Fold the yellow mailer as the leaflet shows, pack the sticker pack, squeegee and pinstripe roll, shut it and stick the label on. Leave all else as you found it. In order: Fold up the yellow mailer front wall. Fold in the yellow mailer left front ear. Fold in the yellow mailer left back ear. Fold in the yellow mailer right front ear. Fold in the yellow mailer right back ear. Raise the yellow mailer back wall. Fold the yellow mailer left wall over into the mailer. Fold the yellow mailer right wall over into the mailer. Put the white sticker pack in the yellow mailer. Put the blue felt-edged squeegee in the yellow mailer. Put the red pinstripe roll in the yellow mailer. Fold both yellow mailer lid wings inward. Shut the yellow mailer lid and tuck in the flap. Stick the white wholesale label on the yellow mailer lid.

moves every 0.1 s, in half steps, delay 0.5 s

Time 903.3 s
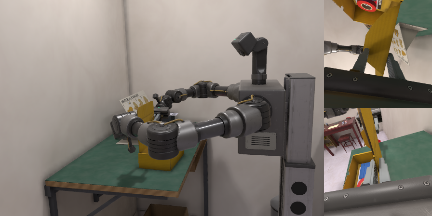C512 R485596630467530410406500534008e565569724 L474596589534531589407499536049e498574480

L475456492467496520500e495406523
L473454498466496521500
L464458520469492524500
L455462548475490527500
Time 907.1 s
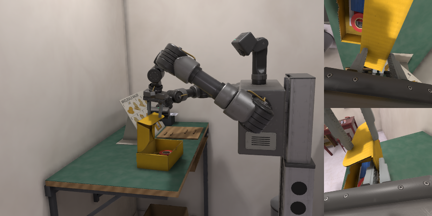C512 R485597630467530411406498534008e565570724 L488586624492598520407485535048e510514549

R530508579503500499460e555490529
R527520579507500497460e548490525
R518544571519500493460e528484512
R503566558528500489460e499478502
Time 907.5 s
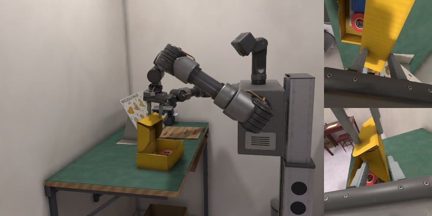C512 R491596637466531411407500536052e571569728 L489587624493598519407486535048e510514550

R471570525528500489464
R439564496524500491500
R423558481521500492500
R423558472519500493500
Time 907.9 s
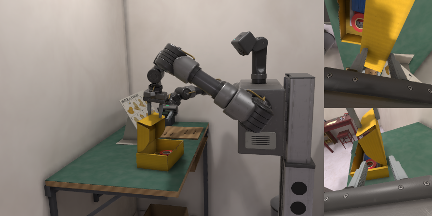C512 R498600654466535413407500536043e583567734 L489587624493598519407486535048e509514550

R437556453518500494500
R457554432515500495500
R470548419511500497500e440514448
R483544420507502497500e450514458 L500504500
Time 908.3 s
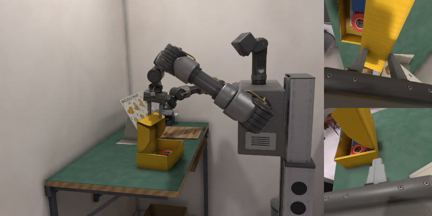C512 R490613658470553421407500536000e577564731 L489587624493598519407486535048e510514550

R505528442503502499500 L515514490
R522510471 L529526483501500503500
R522502490 L538536479502500504500
L540540480502500504500
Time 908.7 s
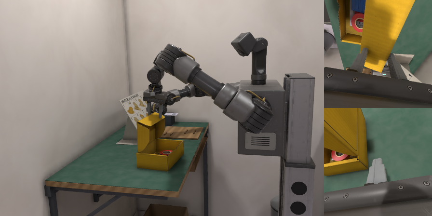C512 R478625647473563427406501535000e559566719 L489587624493598519407487535048e510514550

L536542482503498507500
L534544486504498512500
L531546488506498520500
L530548490509498524500
